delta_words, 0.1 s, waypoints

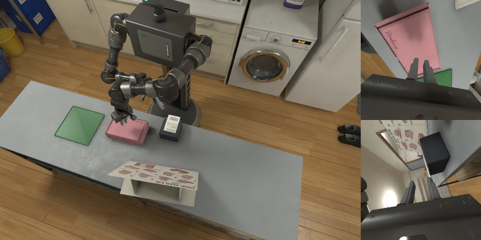R -141 1156 721, 53 3 -85, 4 100 6, 30. L -358 1112 587, -16 99 -6, -72 -16 -68, 14. Base. Camera 1261, -2 88 47, 100 2 0

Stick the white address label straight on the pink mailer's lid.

R right 47 down 21 near 20 tipnear 3 cw 2 tipleft 2 close 3 L left 5 up 8 near 17 tipaway 7 ccw 17 tipleft 5 close 9 B500500500
